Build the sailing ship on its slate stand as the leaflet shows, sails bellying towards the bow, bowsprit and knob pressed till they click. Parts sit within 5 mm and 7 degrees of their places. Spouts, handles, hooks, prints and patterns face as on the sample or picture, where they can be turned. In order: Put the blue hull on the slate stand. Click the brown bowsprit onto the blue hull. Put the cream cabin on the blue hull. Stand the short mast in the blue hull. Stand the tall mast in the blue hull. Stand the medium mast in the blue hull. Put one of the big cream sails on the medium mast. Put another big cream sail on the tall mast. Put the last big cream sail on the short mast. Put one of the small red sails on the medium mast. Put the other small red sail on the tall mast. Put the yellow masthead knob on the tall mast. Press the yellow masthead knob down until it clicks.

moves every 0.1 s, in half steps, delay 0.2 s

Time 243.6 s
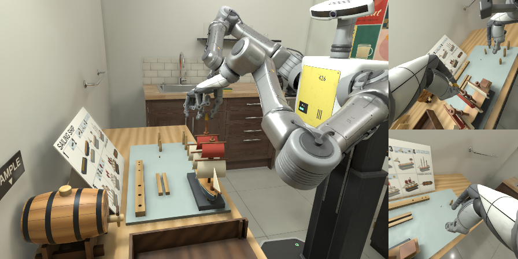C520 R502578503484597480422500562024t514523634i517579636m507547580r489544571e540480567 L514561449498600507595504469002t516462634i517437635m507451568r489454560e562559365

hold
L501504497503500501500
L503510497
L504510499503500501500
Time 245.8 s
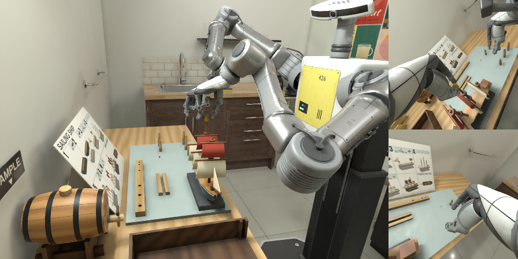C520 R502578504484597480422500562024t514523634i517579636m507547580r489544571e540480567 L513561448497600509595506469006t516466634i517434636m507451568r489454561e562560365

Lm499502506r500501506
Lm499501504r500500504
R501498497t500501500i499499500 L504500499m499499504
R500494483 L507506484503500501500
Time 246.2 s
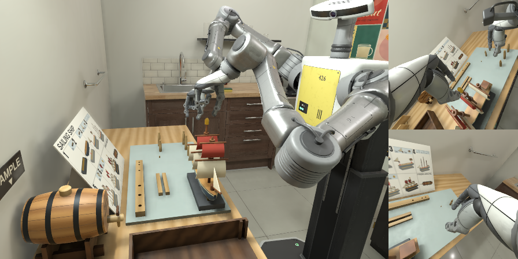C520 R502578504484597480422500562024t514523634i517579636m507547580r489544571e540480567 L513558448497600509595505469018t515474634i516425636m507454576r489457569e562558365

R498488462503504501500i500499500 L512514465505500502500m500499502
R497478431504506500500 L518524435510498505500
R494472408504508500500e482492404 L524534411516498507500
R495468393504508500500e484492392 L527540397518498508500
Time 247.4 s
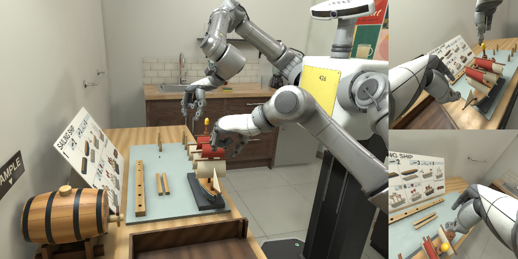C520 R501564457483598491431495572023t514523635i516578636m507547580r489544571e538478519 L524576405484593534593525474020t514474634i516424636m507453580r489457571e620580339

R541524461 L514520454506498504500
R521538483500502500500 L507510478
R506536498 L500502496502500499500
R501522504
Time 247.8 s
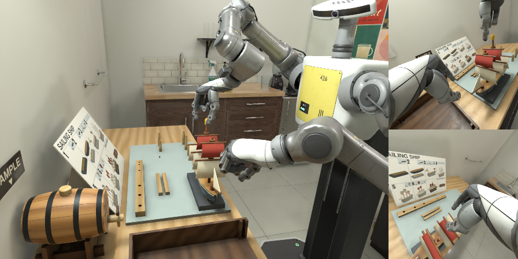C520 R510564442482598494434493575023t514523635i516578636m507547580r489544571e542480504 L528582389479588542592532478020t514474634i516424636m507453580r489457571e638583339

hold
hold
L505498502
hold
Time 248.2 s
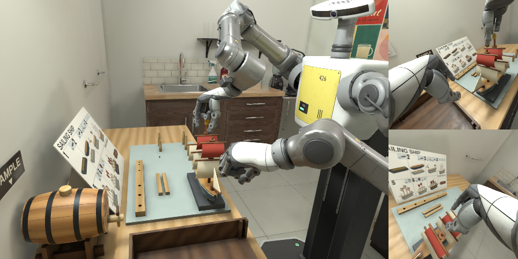C520 R511569441482598494435493576023t514523635i516578636m507547580r489544571e541483501 L528583388479588543592532479020t514474634i516424636m507453580r489457571e639583339

hold
hold
hold
hold
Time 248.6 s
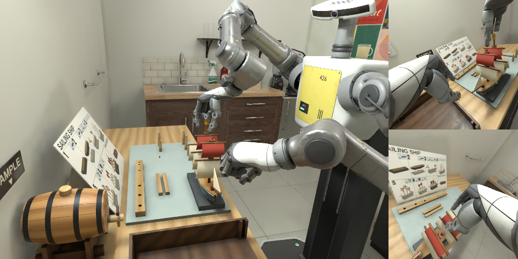C520 R511569441482598494435493576023t514523635i516578636m507547580r489544571e541483501 L529583388479588542592532479020t514474634i516424636m507453580r489457571e639583339

hold
R501502504
R501506504
R501508504
R501506502
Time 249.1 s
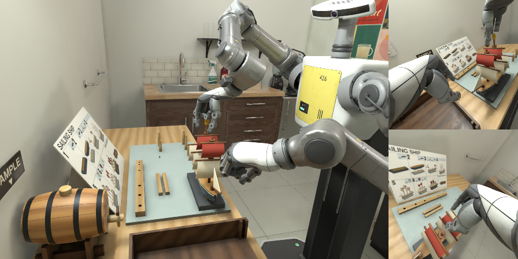C520 R511569441482598494435493576023t514523635i516578636m507547580r489544571e541483501 L529583388479588542592532479020t514474634i516424636m507453580r489457571e639583339

R501508502
R501510504
R501514504
R501518502
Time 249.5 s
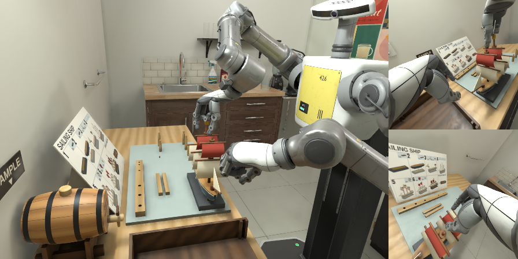C520 R511571441482598494435493576023t514523635i516578636m507547580r489544571e541484501 L529583388479588542592532479020t514474634i516424636m507453580r489457571e639583339

R498520501
R498524501m499501501r500499502
hold
R499522503
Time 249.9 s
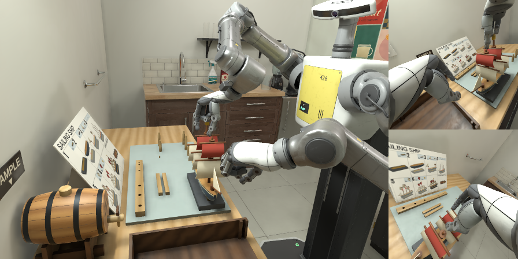C520 R511571441482598495435492576023t514523635i516578636m507546579r489544570e541485500 L529583388479588542592532479020t514474634i516424636m507453580r489457571e639583339

R498514507r500499503
R498504511 L499498503
R498502516m500501502
R498500516r500500502
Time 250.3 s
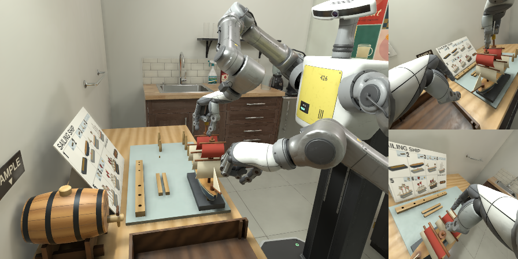C520 R510571442483598496435492575023t514523635i517578636m506547579r489543571e540485500 L529583388479588542592532479020t514474634i516424636m507453580r489457571e639583339

R502500512m501501502
R504500505
R505502496r500501500
R505502490
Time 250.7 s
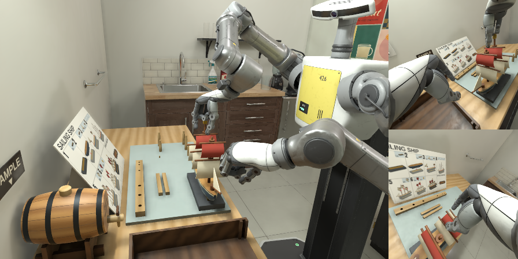C520 R510571444482598494435493575023t514523635i517578636m507548581r489543573e540484503 L528583388479588542592532479020t514474634i516424636m507453580r489457571e639583339

R506502487m500499500r500500499
R505500490
R504498494
R502496499m500500499r500500499
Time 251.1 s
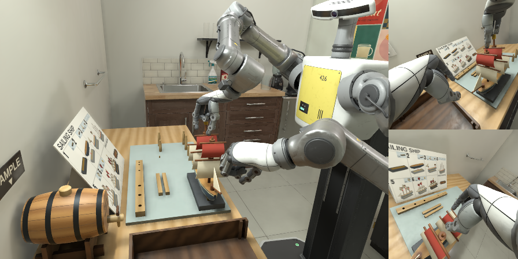C520 R510571441482598494435493576023t514523635i517578636m507547581r489543572e540484501 L528583388479588542592532479020t514474634i516424636m507453580r489457571e639583339

R503492503
R503488503
R503490503
hold
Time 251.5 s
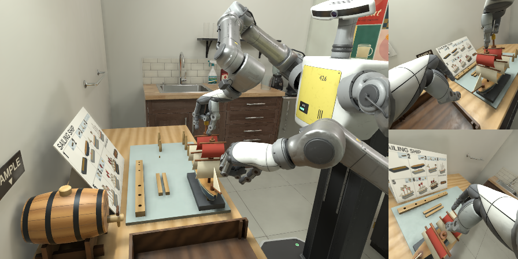C520 R510570441482598494435493576023t514523635i517578636m507547580r489543571e541484501 L528583388479588542592532479020t514474634i516424636m507453580r489457571e639583339

hold
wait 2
R503498503500494500500
R505498502500490500500
R505498502500488500500
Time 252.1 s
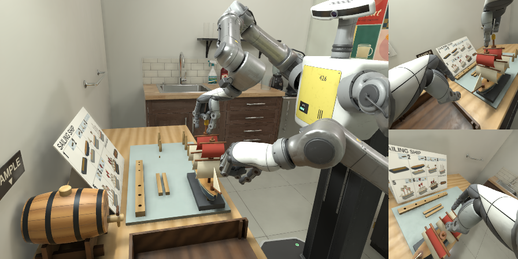C520 R510569441482598494435493576023t514523635i517578636m507547580r489543571e541484501 L528583388479588542592532479020t514474634i516424636m507453580r489457571e639583339

R504500500500488500500
R504502500
R503504501
R503506503
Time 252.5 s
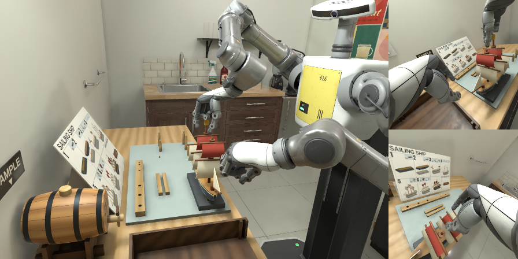C520 R511569441483598493429493570023t514523635i517578636m507547580r489543571e541483503 L528583388479588542592532479020t514474634i516424636m507453580r489457571e639583339

R501506504
R501508504
R501510504
R501508508500504500500
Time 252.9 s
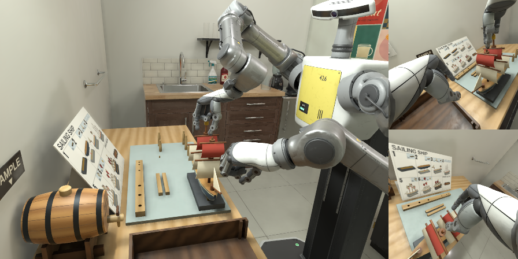C520 R511571440483598492428493569023t514523635i517578636m507547580r489543571e541483503 L528583388479588542592532479020t514474634i516424636m507453580r489457571e639583339

R498508516499510498500r500500501
R495506519497512499500m499500501
R494504517498512501500
R496504512498512501500r500500502
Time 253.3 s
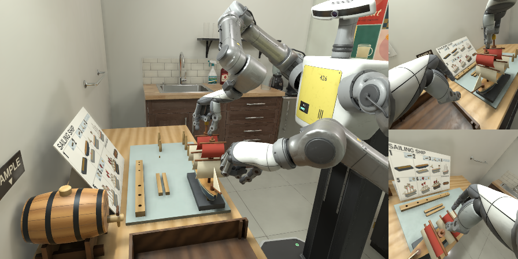C520 R511571442483598494431493572023t514523635i517578636m507547580r489543570e540484503 L529583388479588542592532479020t514474634i516424636m507453580r489457571e639583339

R498502507500512500500
R501502497500512500500
R503502490498512501500
R504502488498508501500r499500500
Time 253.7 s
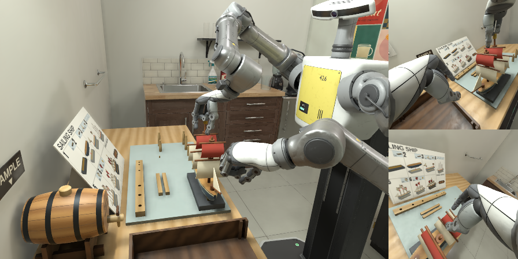C520 R509571444483598495437493577023t514523635i517578636m506547580r489543572e540485503 L528583388479588542592532479020t514474634i516424636m507453580r489457571e639583339

R503500490
R502500495m501500501
R502496499
R503492501
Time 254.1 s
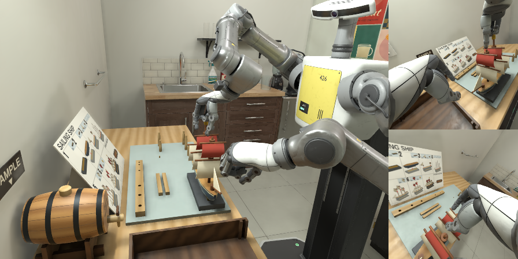C520 R510571442482598496441493581023t514523635i517578636m506547580r489543572e540486500 L529583388479588542592532479020t514474634i516424636m507453580r489457571e639583339

R503490503
R503492503m500500499r501500500
hold
hold
